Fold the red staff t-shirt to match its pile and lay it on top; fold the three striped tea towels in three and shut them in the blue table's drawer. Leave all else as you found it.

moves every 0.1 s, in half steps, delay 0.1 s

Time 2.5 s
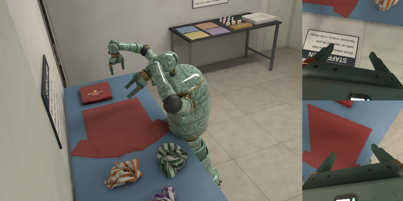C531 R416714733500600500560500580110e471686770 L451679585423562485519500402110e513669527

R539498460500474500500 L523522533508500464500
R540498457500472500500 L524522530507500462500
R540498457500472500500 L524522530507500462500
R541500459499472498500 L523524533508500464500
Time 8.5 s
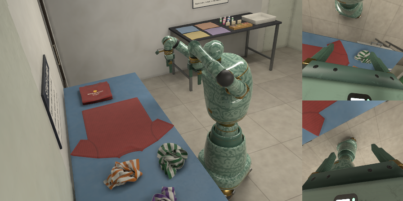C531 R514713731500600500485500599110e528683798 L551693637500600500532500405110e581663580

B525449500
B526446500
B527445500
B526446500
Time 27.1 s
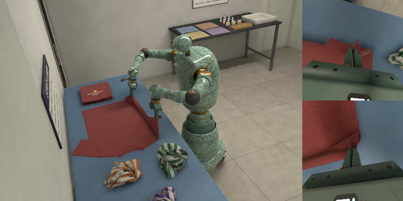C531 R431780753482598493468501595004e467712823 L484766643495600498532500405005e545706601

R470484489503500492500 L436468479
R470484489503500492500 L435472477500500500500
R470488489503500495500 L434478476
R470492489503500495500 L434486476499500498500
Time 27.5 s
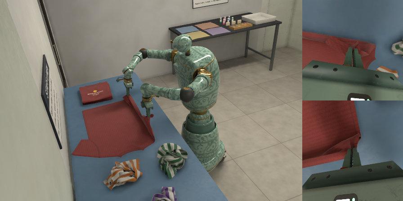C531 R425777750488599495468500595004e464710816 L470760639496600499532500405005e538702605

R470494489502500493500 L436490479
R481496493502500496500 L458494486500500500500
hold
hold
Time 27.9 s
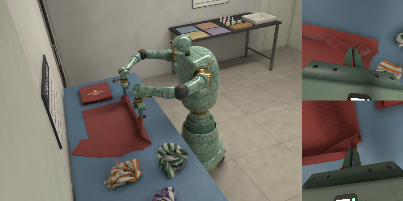C531 R419776748492600497468500595004e462709810 L459758635497600499532500405005e529701611

hold
hold
hold
hold
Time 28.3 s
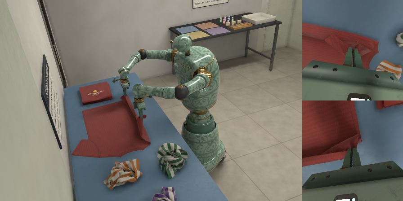C531 R420776749492600497468500595004e462709810 L460758635497600499532500405005e529701611

L503500500
R504500502 L504500502 B502500500
R507500505 L507500502 B503500500
R510500505 L508498503 B505500500
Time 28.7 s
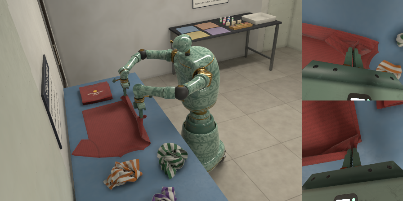C531 R420776749492600497468500595004e462709810 L460758635496600499532500405005e529701611

R511498504 L512498505 B506500500
R514498504 L515498505 B507500500
R517500504 L517500504 B507499500
R519498507 L518498505 B509499500
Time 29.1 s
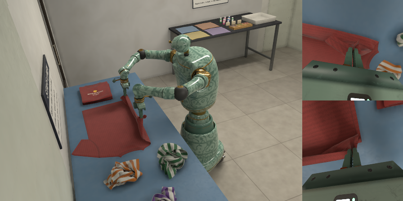C531 R420776749492600497468500595004e460709811 L460758635496600499532500405005e529701609

R521498508 L519498507 B510500500
R522500507 L522500507 B511500500
R525500507502500499500 L527500506 B512499501
R526498509 L528498508 B513499501
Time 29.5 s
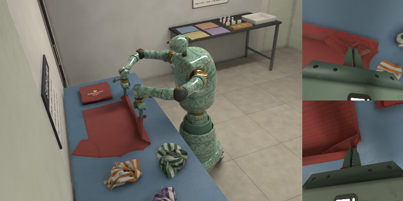C531 R420776749492600497468500595004e457709813 L460758635496600499532500405005e527701606

R528500510 L526498509 B514500500
R529500509 L529500509 B515500500
R531500508 L532500509 B516499500
R532500509 L532498509 B516499500
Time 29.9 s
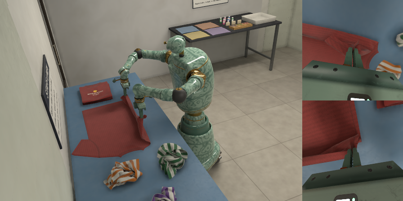C531 R420776749492600497468500595004e452709815 L460758635496600499532500405005e525701601

R532500512 L532498512 B516499500
R535498512 L533498511 B516499501
R536498511 L535500509 B517499501
R535500509 L535498509 B518500500
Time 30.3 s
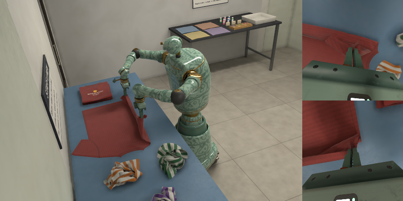C531 R420776749492600497467500595004e448709817 L461758635496600499533500405005e523701598

R533500511 L533498511 B518500500
R533500511 L533498511 B517499500
R535498512 L535498512 B517499501
R536498514 L535498512 B517499501
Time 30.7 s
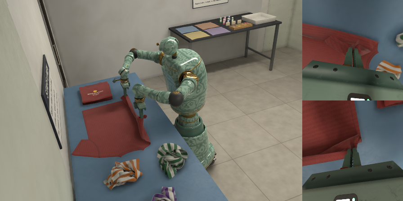C531 R420776749492600497467500595004e443709819 L460758635496600499533500405005e521701594

R533500511 L533500511 B517499500
R532500509 L533500508 B517499500
R533500511 L533498511 B517500500
R532498509 L532498509 B516500500
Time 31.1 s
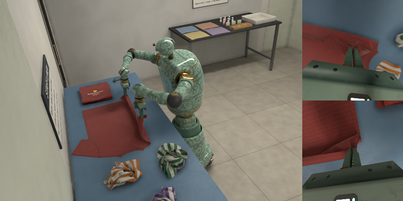C531 R420776749492600497467500594004e437709820 L461758635496600499533500405005e517702589

R531500508 L529500509 B515500500
R529500509 L529500509 B514499501
R528500510 L528500510 B513499501
R526498509 L526498509 B513499500
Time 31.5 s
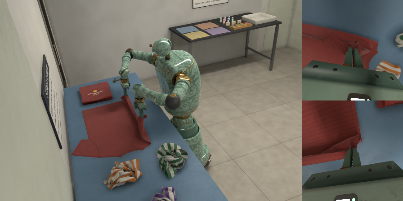C531 R420776749492600497467500594004e433709820 L461758635496600499533500406005e515702587

R524498509 L524498506 B512500500
R519500507 L521500506 B511500500
R519500507 L519500507 B510500500
R518498505500502500500 L519498507 B509499500
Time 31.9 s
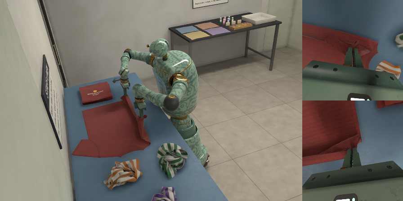C531 R420776749492600497467500594004e430709821 L461758635496600499533500406005e513702584

R517500504 L515498505 B507499500
R514500504 L514498504 B506500500
R512498505 L511498504 B505500500
R508498503 L507500502 B504500500
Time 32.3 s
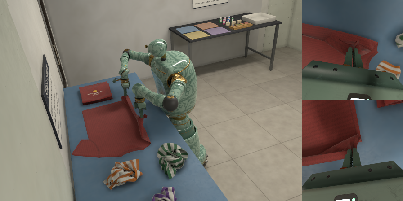C531 R421776749492600497468500595004e428710821 L461758635496600499533500406005e512702583

R504500502 L504500502 B503500500
hold
R503498500
hold
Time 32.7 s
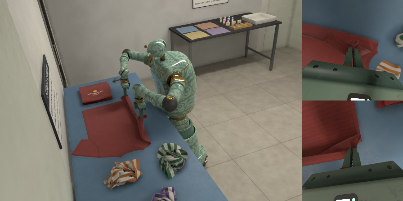C531 R420776749492600497468500595004e427710821 L461758635497600499533500406005e511703583

hold
R500500500
hold
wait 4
R489500496502500493500 L474504491502500499500
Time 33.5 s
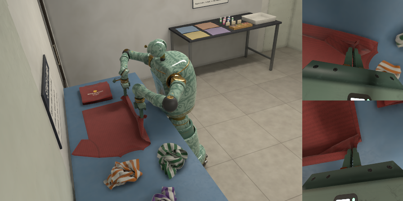C531 R420776749492600497468500595004e427710821 L461758635497600499533500406005e511703583

R475502493504500486500 L447510482502500496500
R467504489505500482500 L435516480
R467504489507500483500 L435516480502500496500
R474504491507500483500 L444518482502500496500
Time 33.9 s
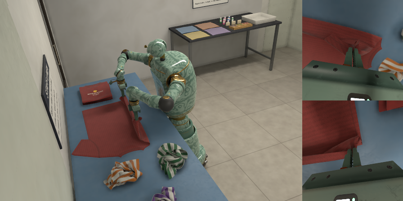C531 R415777747502600500468500595004e424710818 L450761632499600500533500406005e506703584

R478508493505500485500 L451524484500500497500
R482510495505500488500 L456526486500500497500
R482510495505500488500 L457526484502500496500
R481510493505500485500 L457526484
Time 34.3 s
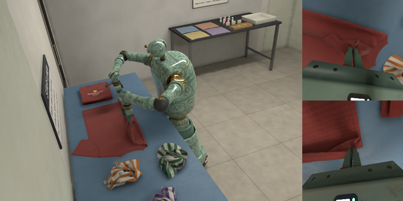C531 R410779746513599505468500595004e421710812 L439766629503600501533500406005e498704587

R481510493505500485500 L457528484500500497500
R481512493505500485500 L457534484502500496500
R481516493507500483500 L456540486502500496500
R482518495507500481500 L456546486500500497500
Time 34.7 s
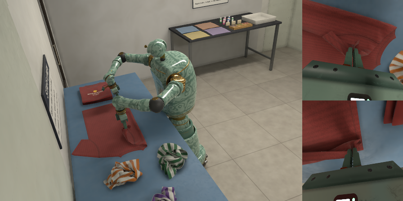C531 R406782744527596509468500595004e416711804 L429774625507600503533500406005e488708591

R482516495507500481500 L461544486500500497500
R489510496 L476526491
L492508497
hold
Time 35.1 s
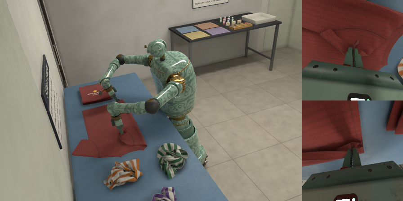C531 R403785743535593512468500595004e414712798 L423780623509600503533500406005e484711594

R501498502500500500500
hold
hold
hold
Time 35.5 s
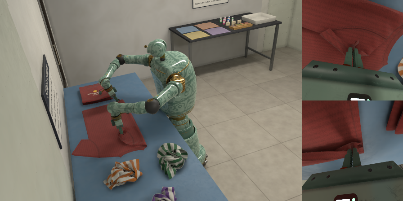C531 R403784743535593512468500595004e414712798 L423780623508600503533500406005e484711594

hold
R501498502 L501498502
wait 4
L503498500
hold
hold
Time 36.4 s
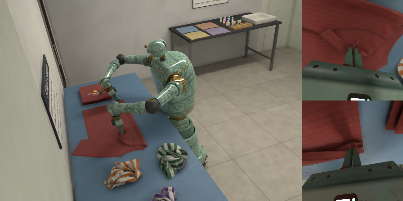C531 R403784743535593512468500595004e414712798 L423780623508600503533500406005e484711594

L500498500
R504498502502500499500 L503498500
R511498504502500496500 L511498504502500496500
R518498505503500495500 L521496508505500490500
R519498507503500495500 L525496510505500488500
R519496507502500493500 L525496507504502489500
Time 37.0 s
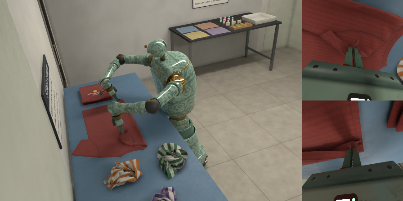C531 R405784744538592513468500595004e414712798 L425779624511599504533500406005e484711594

R521496506502500493500 L525496507504500489500
R522498507503500492500 L526496509504500489500
R521498508503500492500 L526496509504500489500
R519498507503500495500 L524496509504500489500
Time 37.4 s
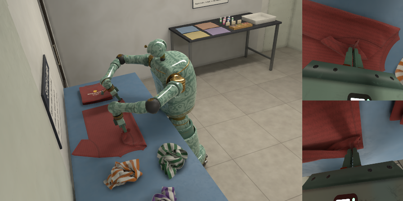C531 R409784745542590515467500595004e415712799 L431779625519598507533500405005e485710593

L515498505
R504498502
hold
hold
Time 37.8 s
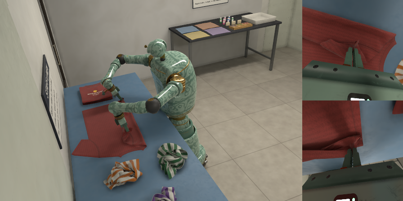C531 R411783746544588516467499595004e415712800 L434779626524597509533500405005e485710593

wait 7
R511490504 L518478505
R522482507 L535458512500500503500
R528478510499500498500 L544446514498500504500
R528478510 L544446514498500504500
